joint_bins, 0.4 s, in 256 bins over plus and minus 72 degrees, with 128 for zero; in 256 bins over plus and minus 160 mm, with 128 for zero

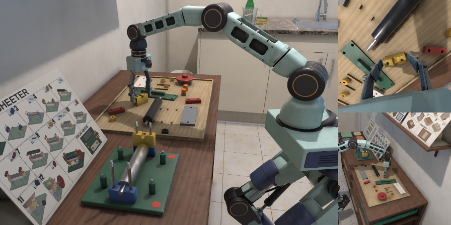R joints 37 56 1 53 -1 71 11, 562 -392 50, 0 0 -100, 73 68 0, 84. Torso joints 241. Base. Camera 550 827 548, -8 -90 -44, -100 10 -1

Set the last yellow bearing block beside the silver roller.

128 128 128 128 128 128 128 100 128 128 128 128
